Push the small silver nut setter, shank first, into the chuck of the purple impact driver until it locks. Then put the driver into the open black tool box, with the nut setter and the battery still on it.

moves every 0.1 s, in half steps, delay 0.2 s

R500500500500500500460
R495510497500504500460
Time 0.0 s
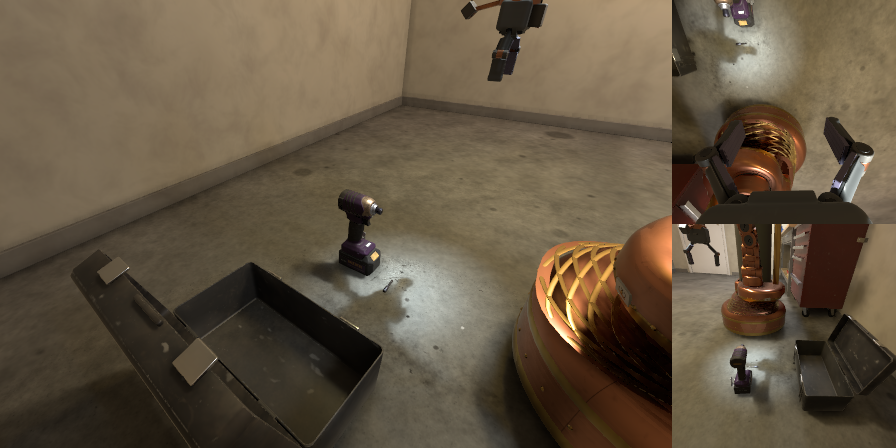C533 R586524428500600500558500581096e626437392

R485526492500512500460
R474546485500522500460
R463564481500530500460
R456574479500536500460
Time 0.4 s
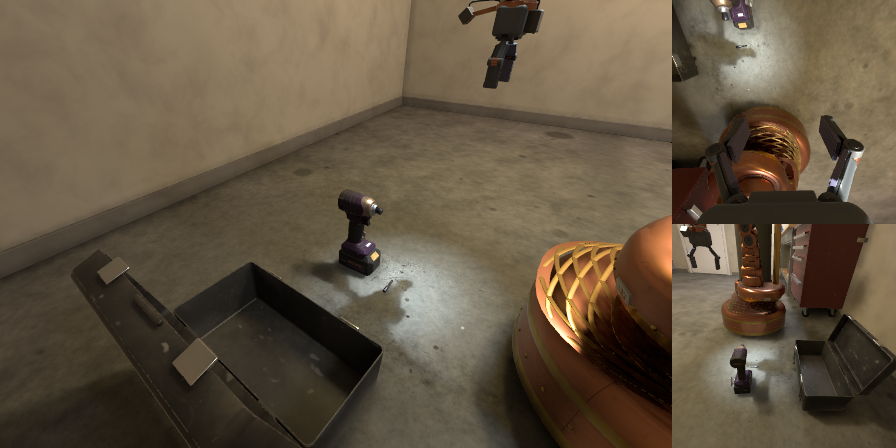C533 R584527427500600500563500578083e624437392

R455576478501538502460
R455576478501538502500
R455578478500538503500
R454576476500538503500
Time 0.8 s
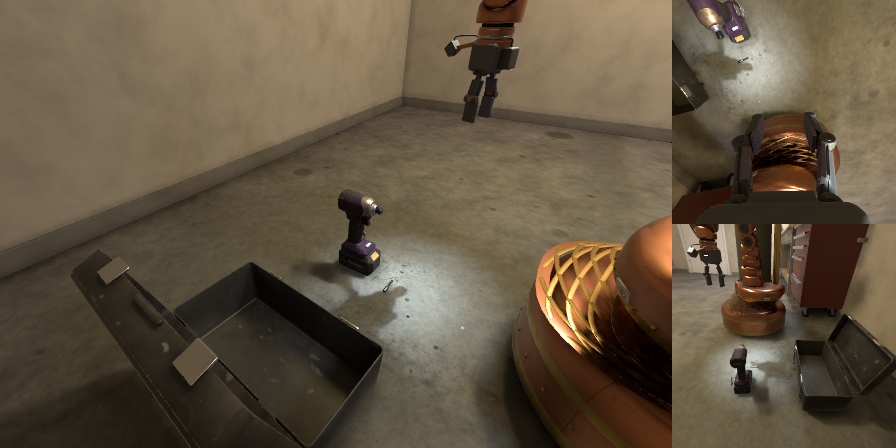C533 R575543423501600500581499559046e613443393

R452574478501538502500
R454578476501538502500
R455578478501538502500
R456576477500538503500
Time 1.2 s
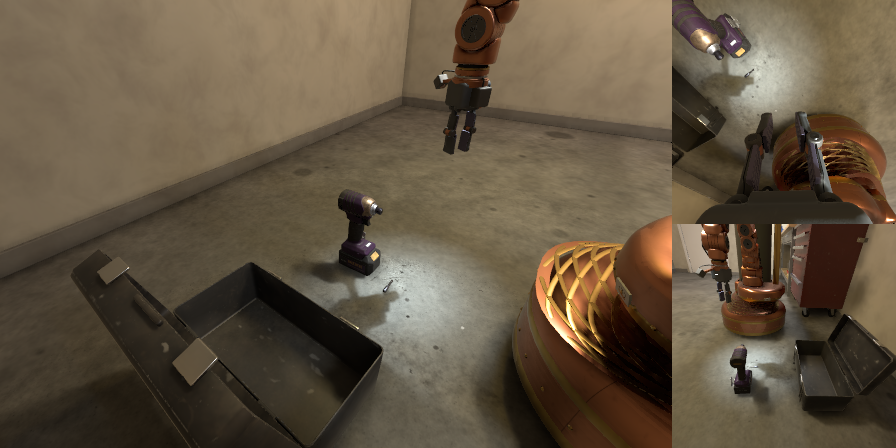C533 R565559418501600500594499535029e599451393

R454578476500538503500
R455578475501538502500
R454576476501538502500
R454578476500538503500
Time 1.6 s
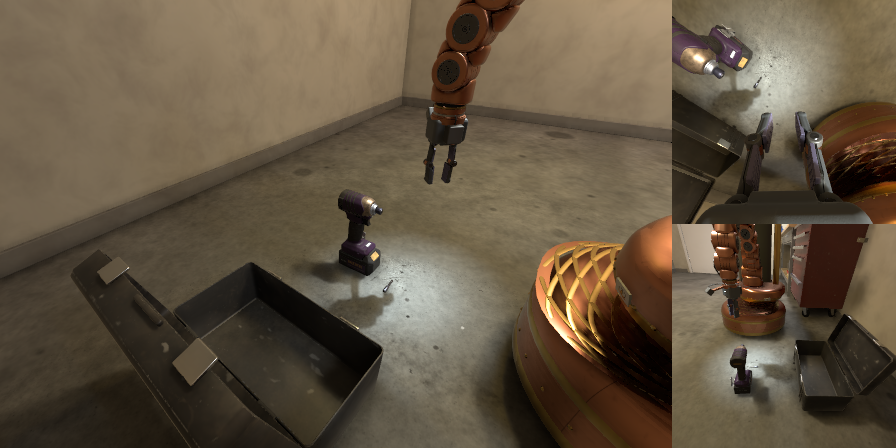C533 R556575413501600500600499508029e585462392

R452576478500538503500
R454578476501536502500
R454576476501536502500
R454580476503538503500
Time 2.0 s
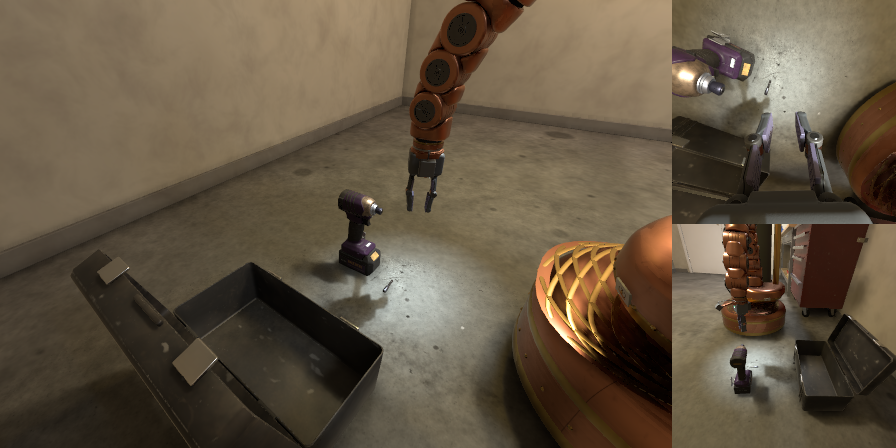C533 R547592409501600499598499481029e571475391

R453586479501538504500
R459592483500532503500
R467600483500526503500
R474602488501520502500
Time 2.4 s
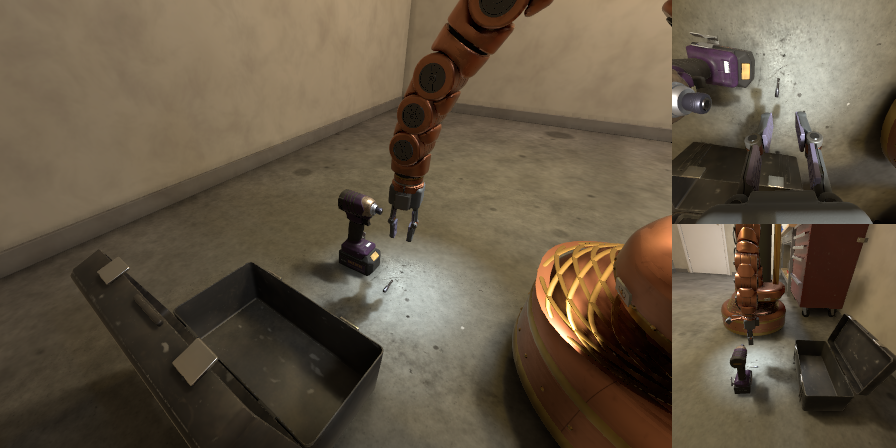C533 R537609404501600500590499456029e559490388

R481602493501514502500
R489590496500508503500
R494570500501504504500
R496542501
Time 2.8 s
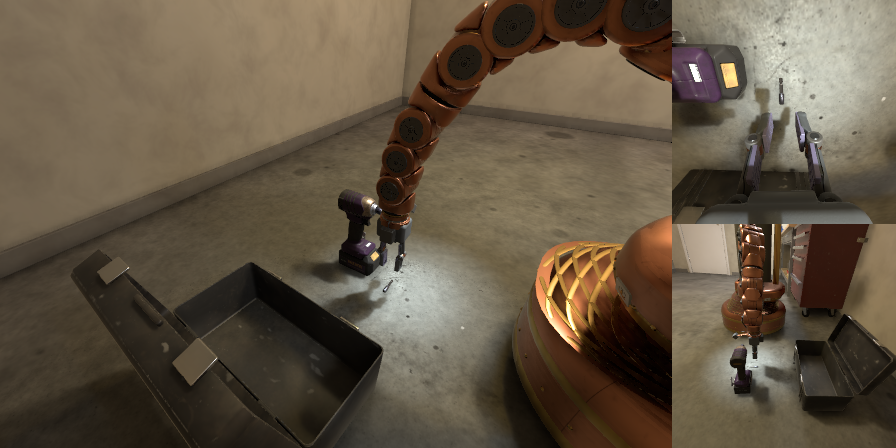C533 R533631401502600500583498445029e551510388

hold
R498500501
hold
hold
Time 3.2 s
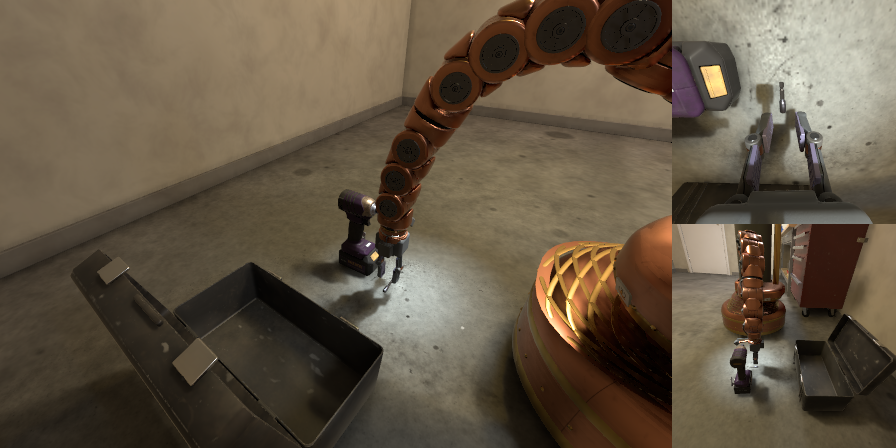C533 R532638401500600500583500444029e550519389

hold
R498502501
R497512500
R496526498
R497540497
R497548497
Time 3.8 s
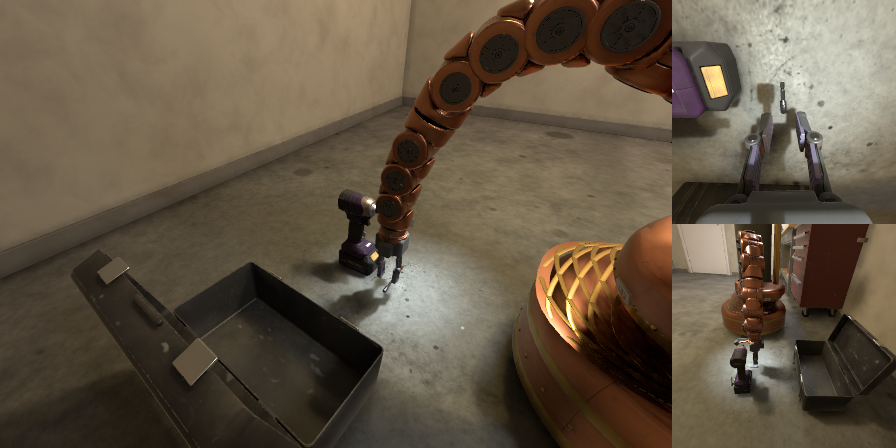C533 R532639401500600500583500444029e550519389

R500542497
R500528500
R500514500
hold
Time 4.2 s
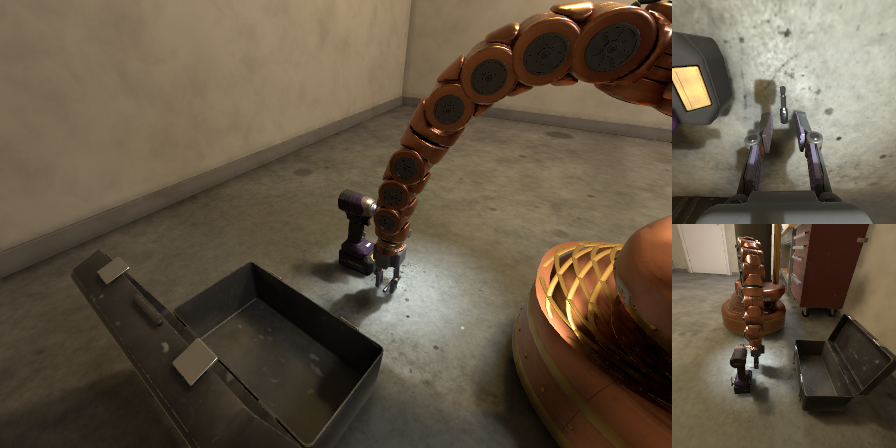C533 R532648401500600500583500444029e549528390

hold
R500500500500500500471
hold
hold
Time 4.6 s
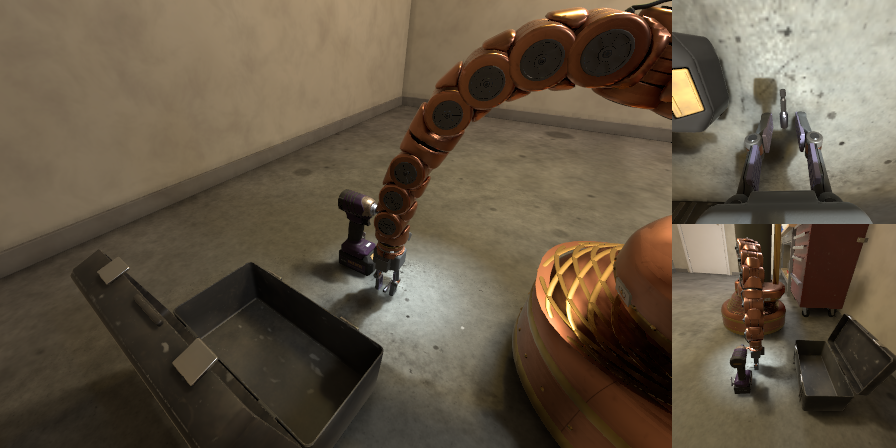C533 R532649401500600500583500444029e549529391

hold
hold
hold
hold
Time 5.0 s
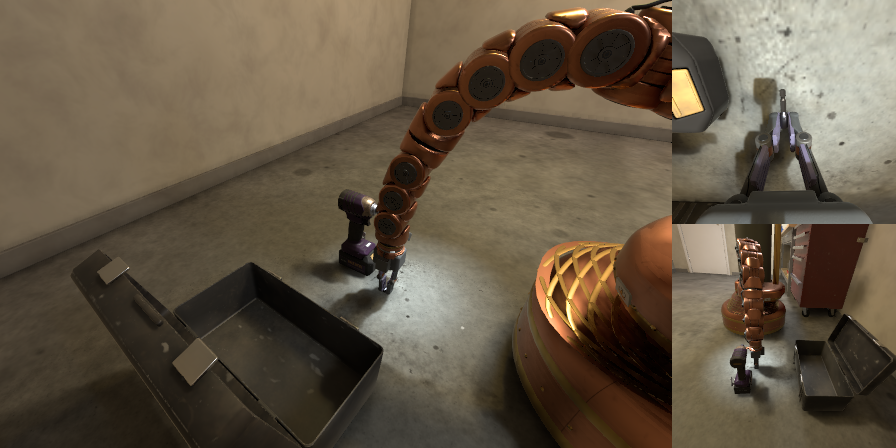C533 R532650401500600500583500444010e549530391

hold
hold
hold
R500484500498492501500
R500468500500484503500
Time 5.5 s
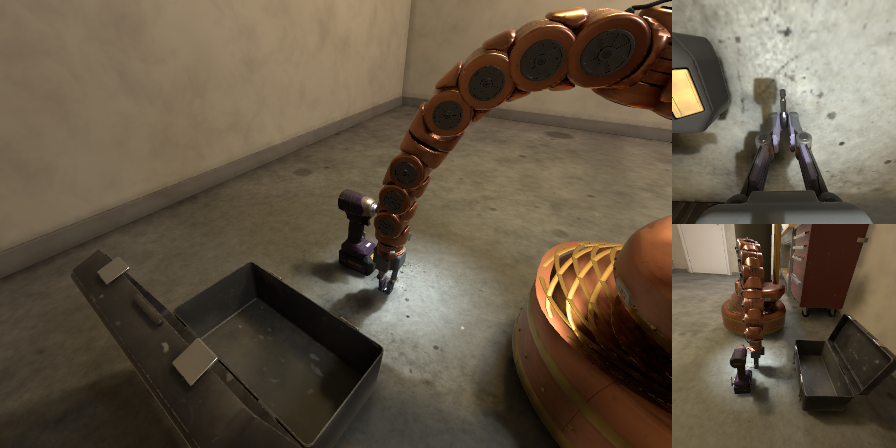C533 R532650401500600500583500444010e549530391

R501450502500474506500
R501440502500466506500
R503440503500462506500
R507450505498462504500
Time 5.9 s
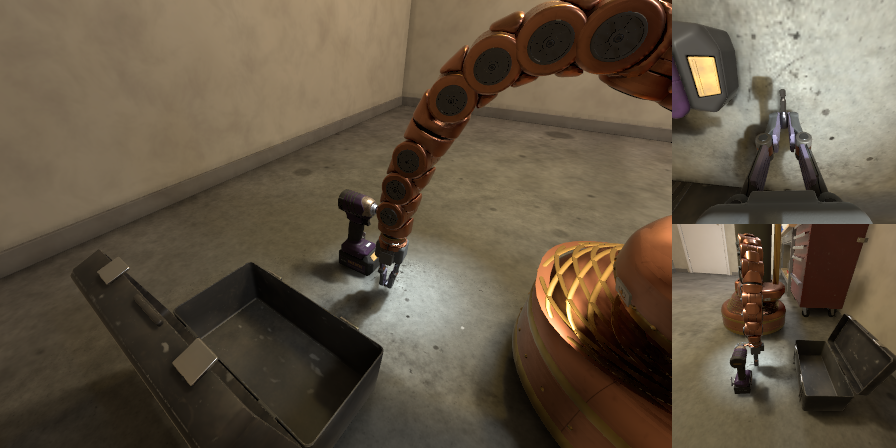C533 R532642401497600500590503456010e550524390

R512458508497462505500
R512462511498462507500
R512466511500460506500
R512464511500460506500
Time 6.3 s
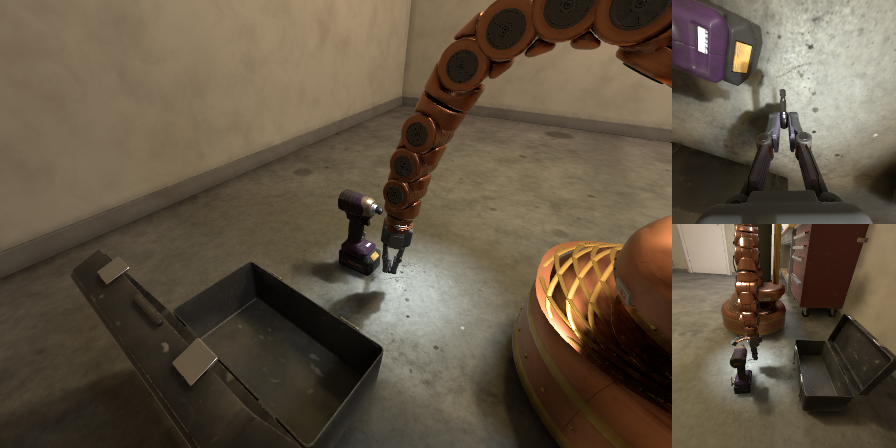C533 R534632402492600497598507482010e554513393

R512464511500462506500
R513464510498462507500
R515466508498462507500
R513464510500462506500
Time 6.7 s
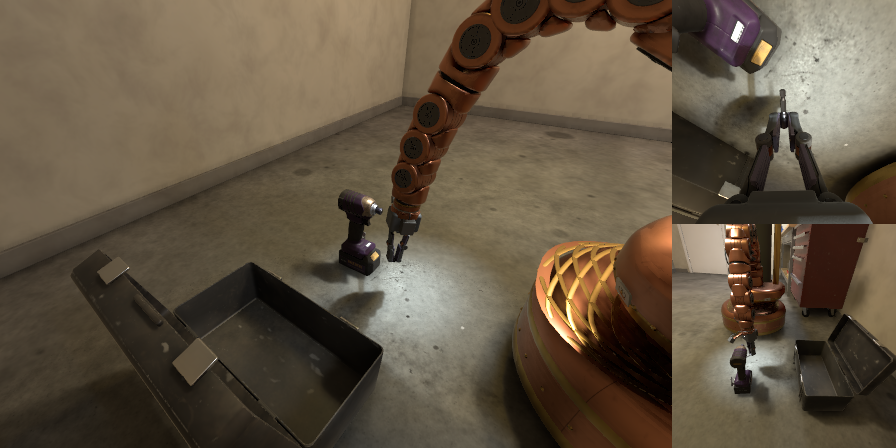C533 R536624405489599494599512511010e561506399

R512464511500462506500
R512464511500462506500
R512464511498462507500
R512464511497462505500
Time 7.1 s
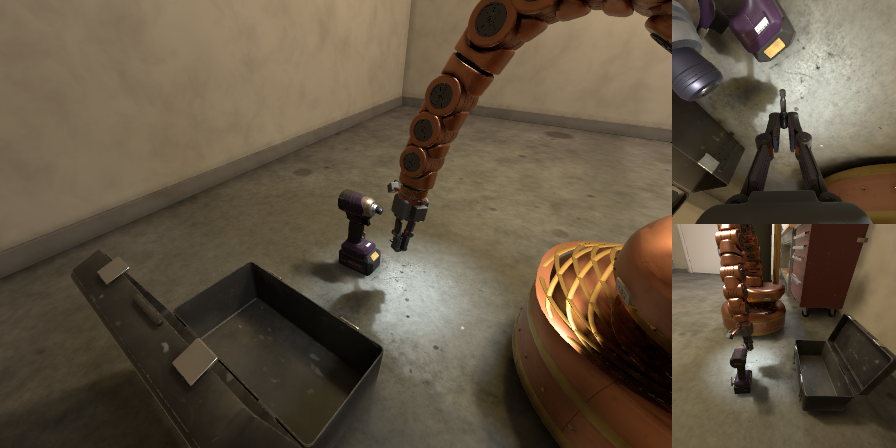C533 R539617406486598490591517537010e568500403

R512464511497462505500
R512464511500462506500
R509462511500462506500
R506460510500464506500
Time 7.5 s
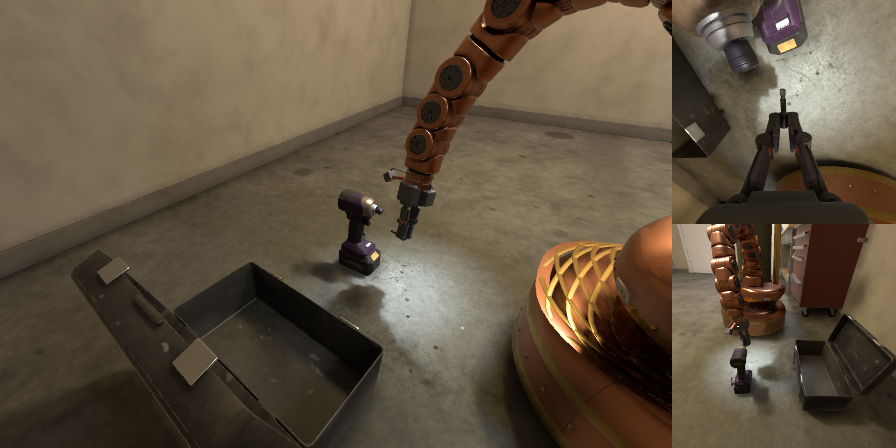C533 R541609409485598484577522560010e576495408

R496460511498470504500
R489466512498478504500
R491478508498488501500
hold
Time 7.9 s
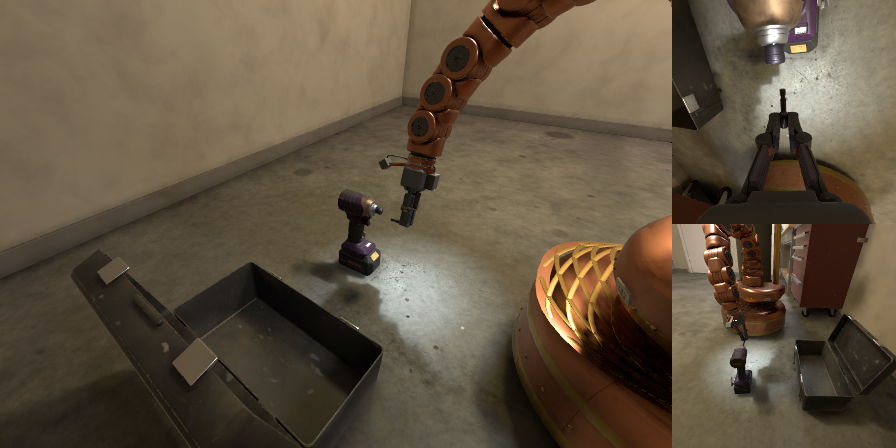C533 R542601411485597480559525577010e581490410

hold
hold
hold
R491500508502502506500
R483498514506502510500
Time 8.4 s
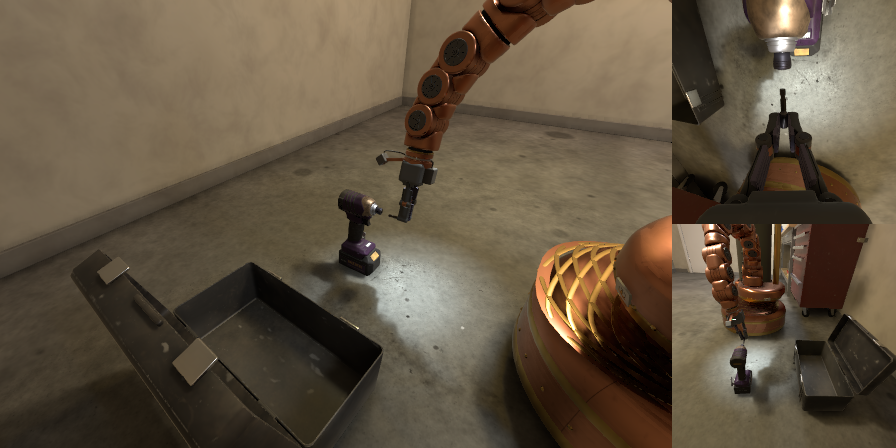C533 R541599412485597479556525579010e581488410

R483498514
R488500510504500505500
R491500508
R492500506
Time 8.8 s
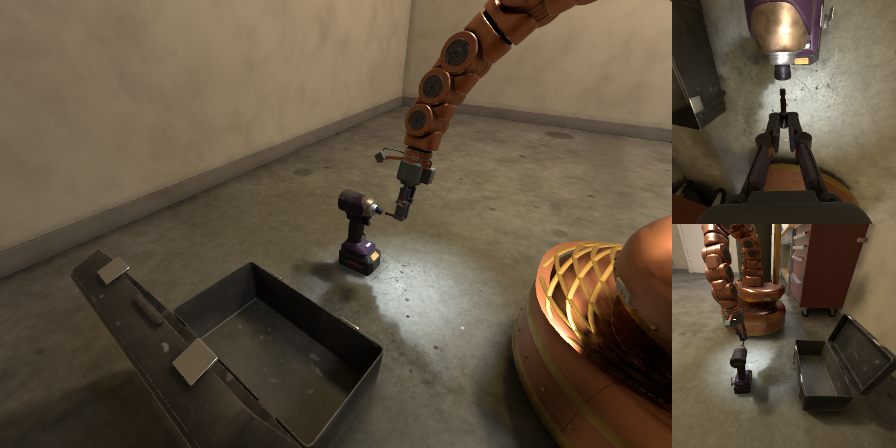C533 R538599414481596482556526579010e582489410

R491500508
R490500506
R493500504
hold
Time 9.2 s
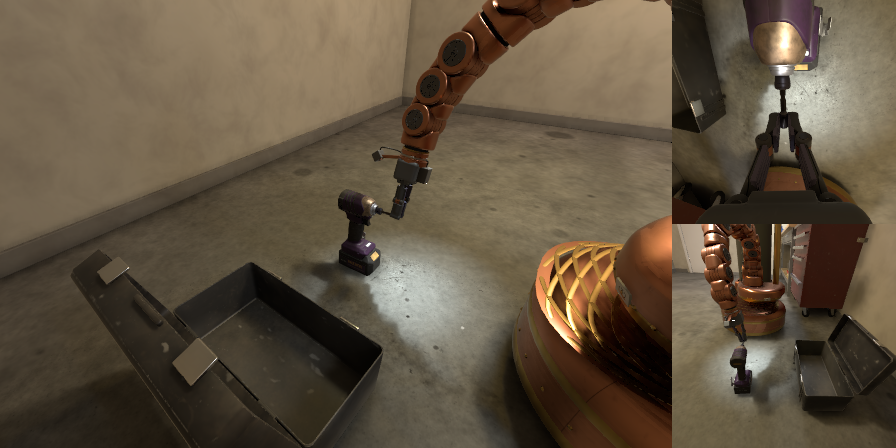C533 R537599415480596483556526579010e581489411

hold
R494500505
R488500510
R485504513
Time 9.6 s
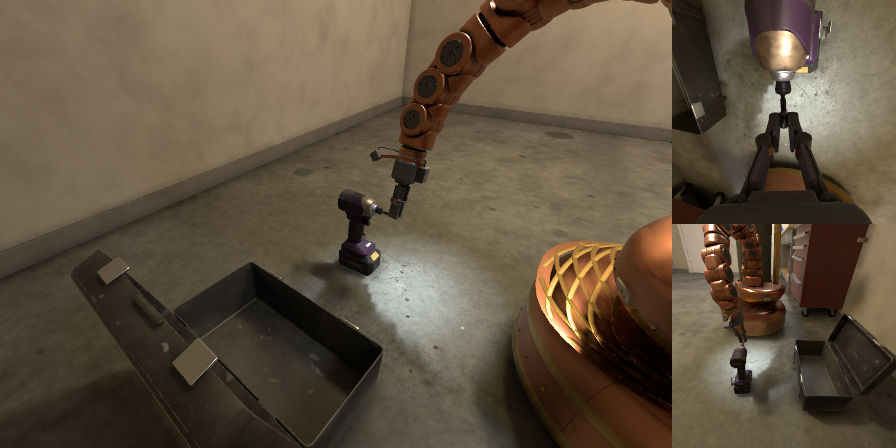C533 R536599416480596483556526579010e580490410

R485506513
R488504508
R491504505
R493504504
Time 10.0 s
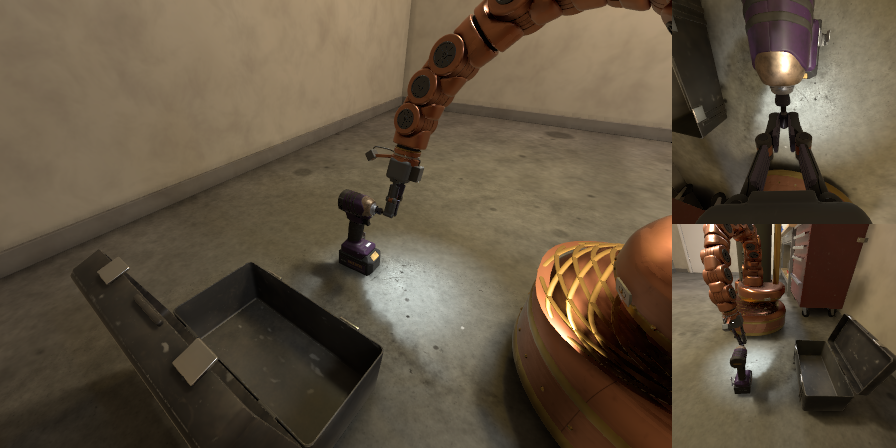C533 R533599418481596482556526579010e578491411

hold
R498502501
R502500499
R505498496
R508498494
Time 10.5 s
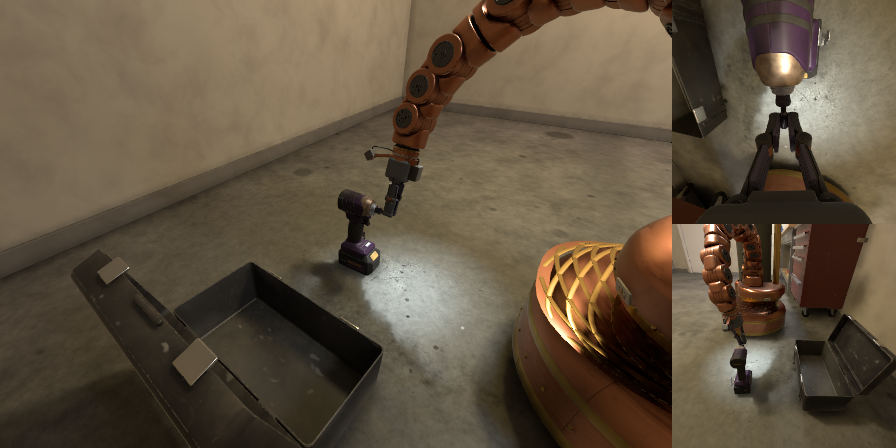C533 R533599418481596482556526579010e577491410

hold
hold
hold
hold
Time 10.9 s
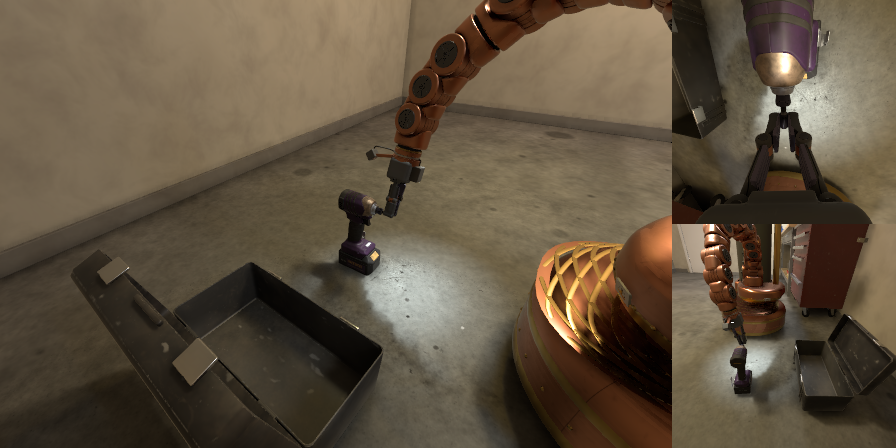C533 R533599418480596483556525579010e578491410

R505498496499500498514
hold
hold
hold
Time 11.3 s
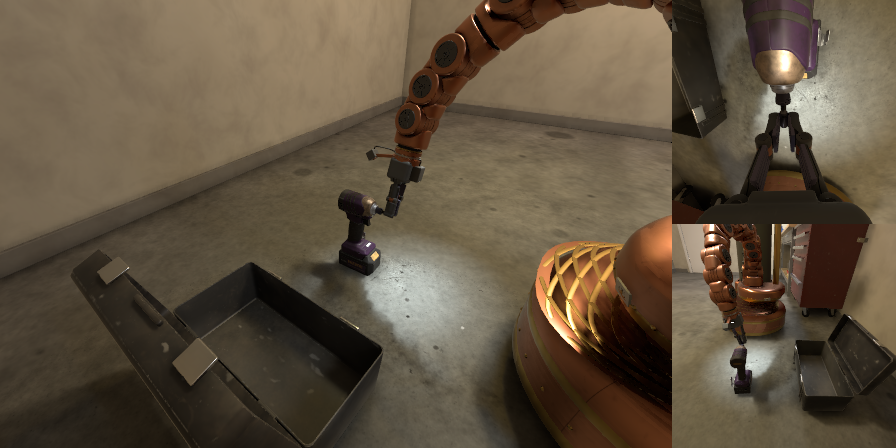C533 R534599418480596483556526579013e578491410

hold
hold
R500496500500500500540
R505480506500498503540e520490502
R510464512501496504540
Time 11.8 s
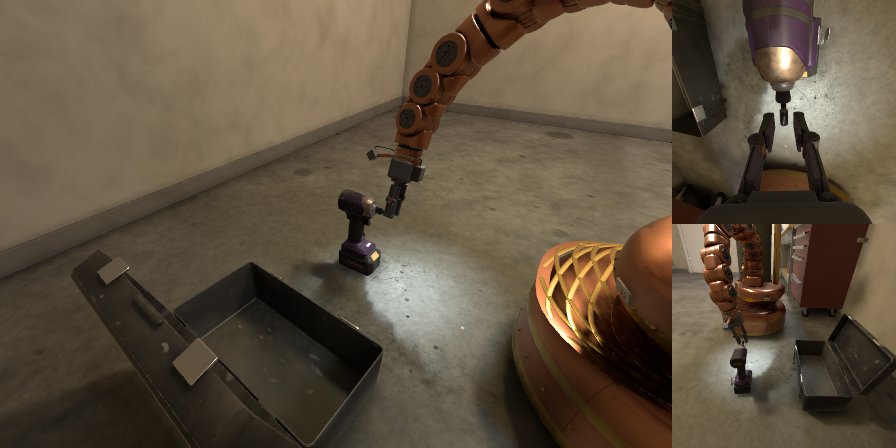C533 R534599417480596483556526579024e579491410

R511474517503488513540
R511498522507478520534
R511508525508474528500
R512510526509472529500
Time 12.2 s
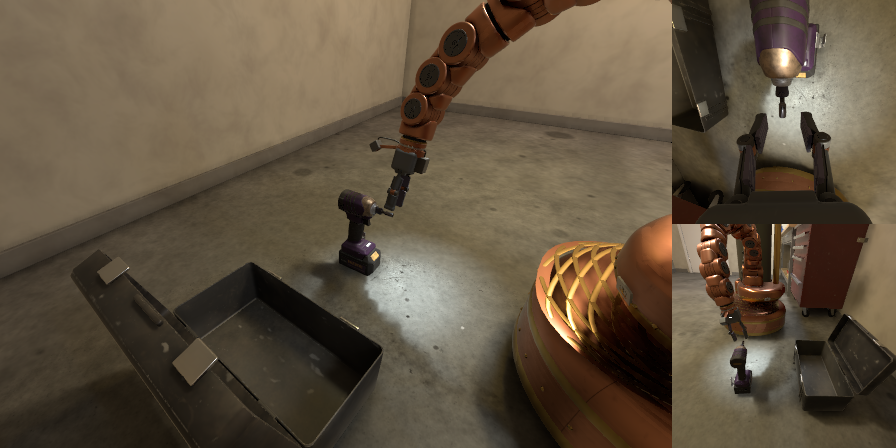C533 R535594419477596483551527581047e584488412

R511510528509474529500
R509510526508474528500e557532520
R511510525508474528500e548532522
R511510525509472526500e540532519
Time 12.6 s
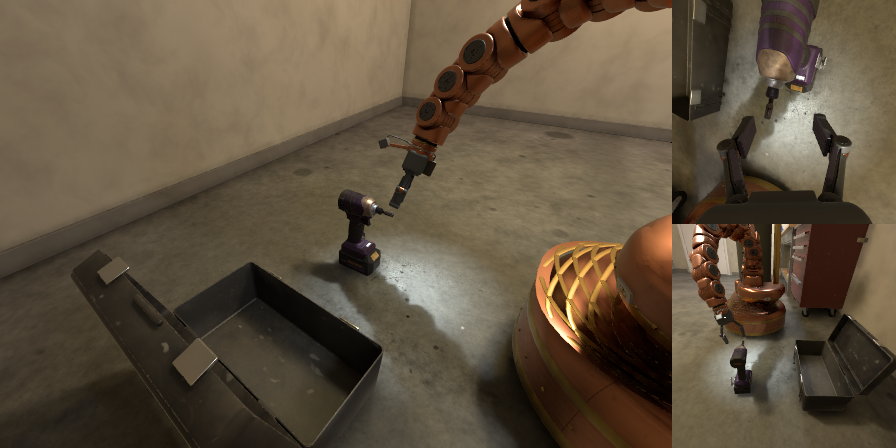C533 R538596425461590482529530591073e598494417

R508510525511472528500e534536515
R504514523509472529500e523540515
R497520521508474528500e506544513
R487524516508474528500e488548513
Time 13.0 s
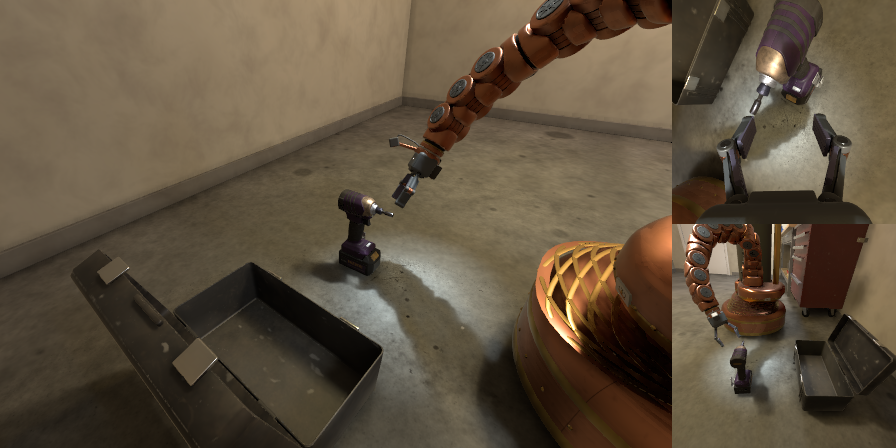C533 R540598430448583478504528596073e606501421

R478526514509474529500e475554511
R473528515511474528500e463556516
R468528512511472528500e457558518
R469528513509472529500e461562525
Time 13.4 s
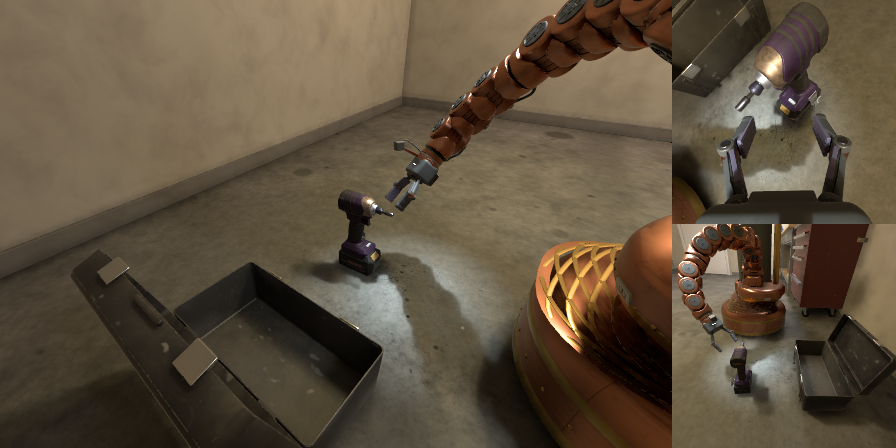C533 R537603434437572472481521596073e604511424

R468532512508474528500e464566528
R469530513509474529500e472568532
R468528512509474529500e475572529
R472528511508476528500
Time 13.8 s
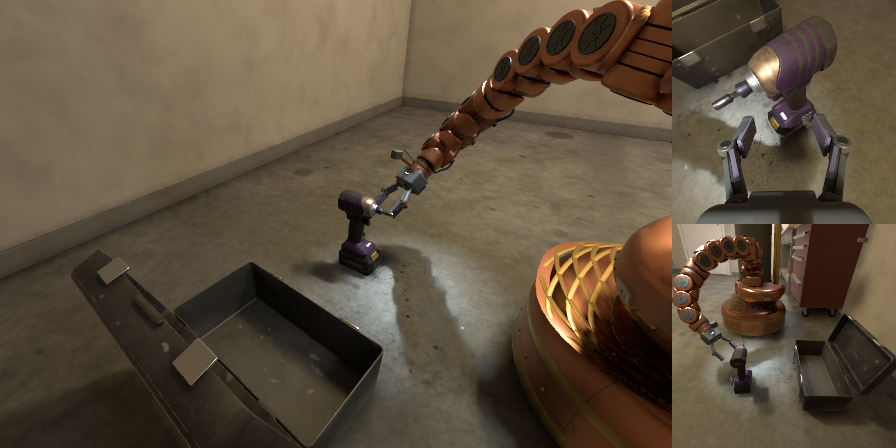C533 R531609437430561463459509591073e596524429

R478524511505482522500e487568519
R484518506504486517500
R491508502
R497504500500498503500
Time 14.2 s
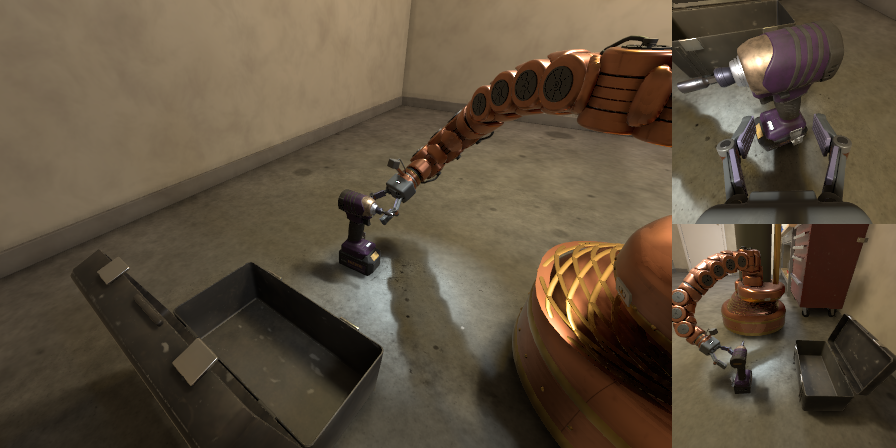C533 R525614439427550453443495582073e590539434

hold
hold
hold
R487510490
